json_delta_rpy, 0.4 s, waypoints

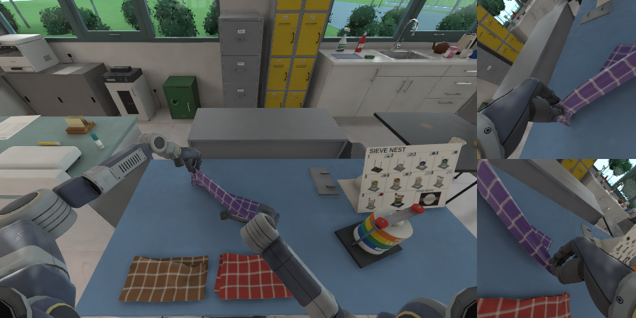R 397 -76 920, 0 0 -100, 93 -37 0, 0, tips 16 45 122, 22 59 126, 4 59 126, -13 51 122, -28 52 109. L 628 191 964, 0 0 -100, -71 71 0, 0, tips 17 -39 126, 22 -52 126, 7 -51 127, -13 -47 122, -28 -49 109. Base. Head 0 44. Camera 116 1 1529, 72 0 -70, 0 -100 0

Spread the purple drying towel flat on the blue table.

{"right": {"position": {"x": -0.7, "y": -0.1, "z": 25.4}, "thumb": {"thumb_x": 4.3, "thumb_y": 29.7, "thumb_z": -17.3}, "index": {"index_x": -1.9, "index_y": -23.8, "index_z": -11.0}, "middle": {"middle_x": 0.0, "middle_y": -12.0, "middle_z": -6.4}, "ring": {"ring_x": 0.0, "ring_y": -0.1, "ring_z": 0.0}, "little": {"little_x": 0.1, "little_y": 0.0, "little_z": 0.0}}, "left": {"position": {"x": 0.2, "y": 0.9, "z": 26.5}, "thumb": {"thumb_x": 3.4, "thumb_y": -42.5, "thumb_z": -23.9}, "index": {"index_x": -3.3, "index_y": 23.5, "index_z": -11.9}, "middle": {"middle_x": -2.8, "middle_y": 13.5, "middle_z": -7.0}, "ring": {"ring_x": 0.0, "ring_y": 0.1, "ring_z": 0.0}, "little": {"little_x": 0.1, "little_y": 0.0, "little_z": 0.0}}}
